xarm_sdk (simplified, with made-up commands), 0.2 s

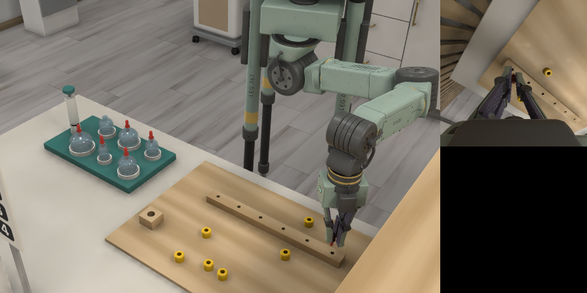R 734 183 88, 0 0 -100, 34 -94 0, 7. Camera 1576 190 883, -78 -23 -58, -28 96 0
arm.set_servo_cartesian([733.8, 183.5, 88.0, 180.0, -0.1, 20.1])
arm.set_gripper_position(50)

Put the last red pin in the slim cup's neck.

arm.set_servo_cartesian([725.6, 151.3, 123.1, 180.0, 0.0, 20.1])
arm.set_gripper_position(34)
